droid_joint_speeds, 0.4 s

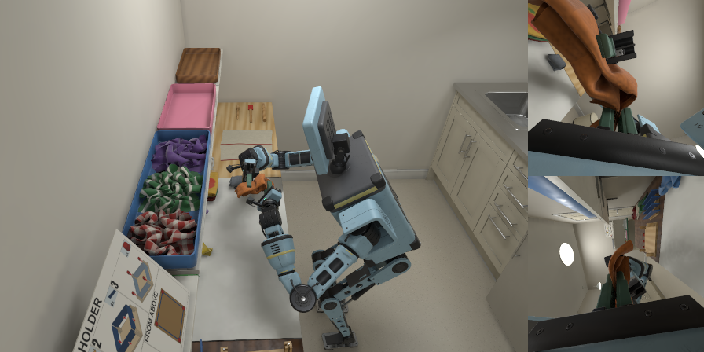R joints 88 31 -39 108 116 -48 43, 505 -3 309, 1 100 0, 14 0 -99, 5. L joints 85 34 -44 124 105 -38 32, 423 -23 299, -1 -100 0, -55 1 83, 8. Torso joints 318. Base. Camera 518 1239 1348, -5 -78 -62, -100 5 2

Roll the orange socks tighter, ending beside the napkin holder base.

[0.00, -0.03, 0.04, -0.02, -0.03, -0.04, -0.20, 0.95, -0.01, 0.00, 0.01, 0.00, 0.00, 0.00, -0.04, 0.93, 0.000, 0.000, 0.000, 0.000]
